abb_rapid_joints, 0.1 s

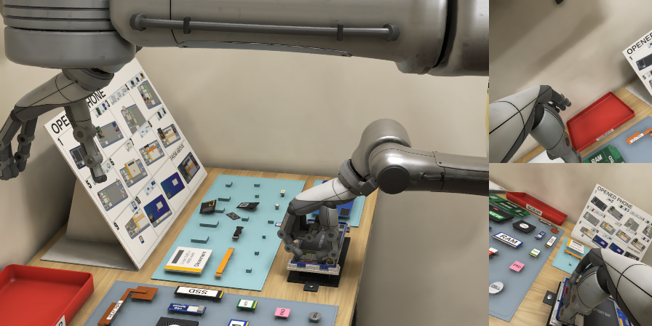R joints -26 17 -11 125 6 -57 23, 380 -313 45, 5 14 -99, 99 -12 3, 12, tips 16 30 123, 18 69 125, 7 47 77, -11 44 69. L joints 89 32 -83 85 -123 70 -101, 673 -26 310, 0 0 -100, -100 0 0, 104, tips 9 10 133, 25 -112 135, 6 -113 135, -11 -113 131. Torso joints 882. Base. Camera 195 876 736, 22 -89 -39, -97 -23 -2
T_ROB_R: MoveAbsJ [-26.0,17.2,-11.0,125.2,6.0,-57.4,22.6], vmax, fine, tool0;
T_ROB_R: g_MoveTo 11.6;
T_ROB_R: Set_thumb [16.2,30.0,123.0];
T_ROB_R: Set_index [18.0,68.7,124.7];
T_ROB_R: Set_middle [6.9,46.9,77.1];
T_ROB_R: Set_ring [-10.7,44.1,68.5];
T_ROB_L: MoveAbsJ [88.8,31.8,-83.0,84.7,-122.8,70.3,-100.5], vmax, fine, tool0;
T_ROB_L: g_MoveTo 103.7;
T_ROB_L: Set_thumb [8.8,9.9,133.1];
T_ROB_L: Set_index [24.9,-112.5,134.8];
T_ROB_L: Set_middle [6.5,-112.6,135.3];
T_ROB_L: Set_ring [-11.4,-113.2,131.3];
Set_torso [882.5];
Set_base [0.0,0.0,0.0];

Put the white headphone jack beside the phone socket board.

T_ROB_R: MoveAbsJ [-25.9,17.7,-10.8,127.3,6.3,-59.4,23.1], vmax, fine, tool0;
T_ROB_R: g_MoveTo 8.6;
T_ROB_R: Set_thumb [16.7,33.1,122.1];
T_ROB_R: Set_index [18.0,67.7,123.7];
T_ROB_R: Set_middle [6.9,46.9,79.1];
T_ROB_R: Set_ring [-10.7,43.6,70.0];
Set_base [0.1,0.0,0.0];
